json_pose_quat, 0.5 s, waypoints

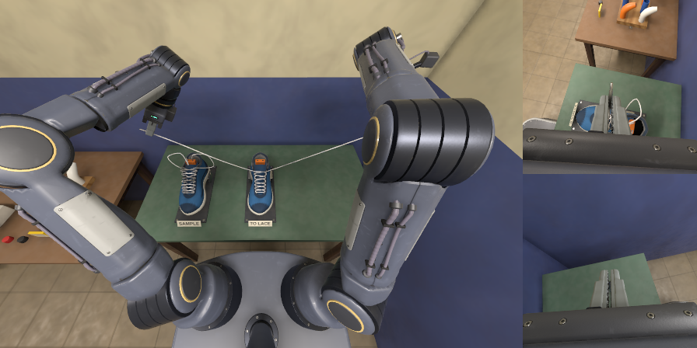R 478 -395 476, -9 -64 -77, -99 14 0, 3. L 485 354 434, -8 60 -80, 99 13 0, 4. Base. Head 0 54. Camera 46 0 803, 59 0 -81, 0 -100 0
{"right": {"position": [0.478, -0.395, 0.476], "rotation": [0.257, 0.617, -0.709, 0.225], "gripper": 0.003}, "left": {"position": [0.485, 0.354, 0.434], "rotation": [0.241, -0.625, -0.713, -0.209], "gripper": 0.004}, "base": [0.000, 0.000, 0.000], "head": [0.000, 0.942]}

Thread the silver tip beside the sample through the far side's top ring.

{"right": {"gripper": 0.000}, "left": {"position": [0.482, 0.379, 0.454], "rotation": [0.257, -0.617, -0.709, -0.226], "gripper": 0.000}}
